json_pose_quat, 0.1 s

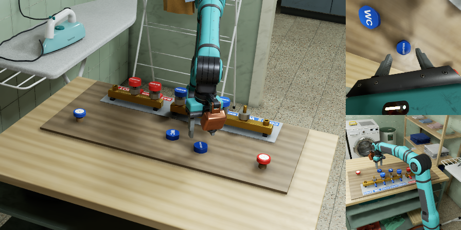R 737 340 79, 0 0 -100, -75 66 0, 63. Base. Camera 2171 1005 1004, -77 -42 -48, -50 86 6
{"arm": {"position": [0.737, 0.340, 0.079], "rotation": [0.003, 0.410, -0.912, 0.000], "gripper": 0.063}, "base": [0.000, 0.000, 0.000]}

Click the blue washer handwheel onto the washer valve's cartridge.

{"arm": {"position": [0.737, 0.340, 0.052]}}
